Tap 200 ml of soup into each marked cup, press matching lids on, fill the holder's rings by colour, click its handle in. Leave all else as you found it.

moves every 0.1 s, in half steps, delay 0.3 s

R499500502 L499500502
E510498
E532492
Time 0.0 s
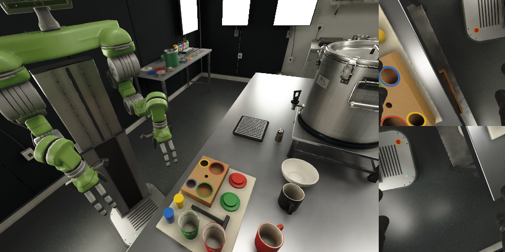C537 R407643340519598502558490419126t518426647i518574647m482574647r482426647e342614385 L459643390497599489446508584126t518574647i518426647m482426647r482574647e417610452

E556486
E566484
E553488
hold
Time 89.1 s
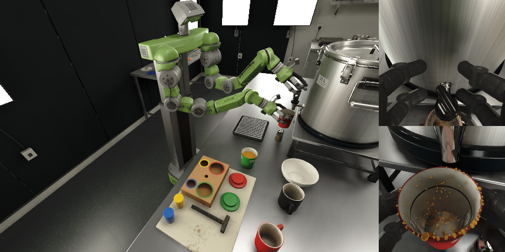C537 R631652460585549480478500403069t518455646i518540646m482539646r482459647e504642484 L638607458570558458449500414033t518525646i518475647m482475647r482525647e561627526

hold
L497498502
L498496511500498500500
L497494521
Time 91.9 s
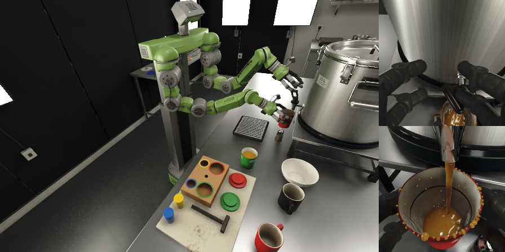C537 R631652460585549480478500403069t518455646i518540646m482539646r482459647e504642484 L638608467571557459450500413033t518525646i518475647m482475647r482524646e559630531

hold
hold
L498500504r500496499
hold
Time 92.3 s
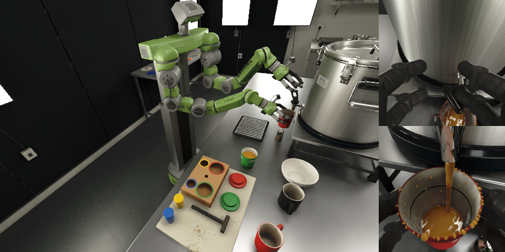C537 R631652460585549480478500403069t518455646i518540646m482539646r482459647e504642484 L638608467571557459450500413033t518525646i518475647m482475647r482524646e559630531

hold
hold
hold
Lr500496499
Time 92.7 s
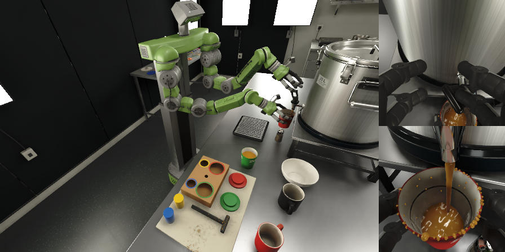C537 R631652460585549480478500403069t518455646i518540646m482539646r482459647e504642484 L638608467571557459450500414033t518525646i518475647m482475647r482524647e559630532

hold
hold
Lr500497499
hold
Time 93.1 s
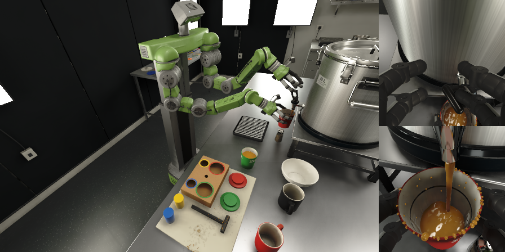C537 R631652460585549480478500403069t518455646i518540646m482539646r482459647e504642484 L638608467571557459450500414033t518525646i518475647m482475647r482524647e559630532

hold
hold
hold
hold
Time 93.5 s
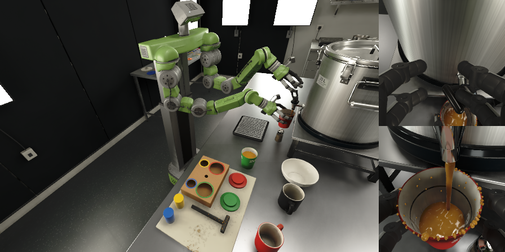C537 R631652460585549480478500403069t518455646i518540646m482539646r482459647e504642484 L638608468571557459450500413033t518525646i518475647m482475647r482525646e559630532

hold
hold
hold
hold
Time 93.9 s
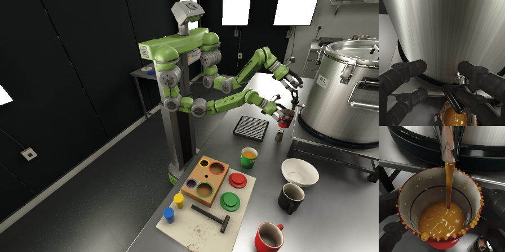C537 R631652460585549480478500403069t518455646i518540646m482539646r482459647e504642484 L638608467571558459450500414033t518525646i518475647m482475647r482525646e559630531

hold
hold
hold
Lr500497500
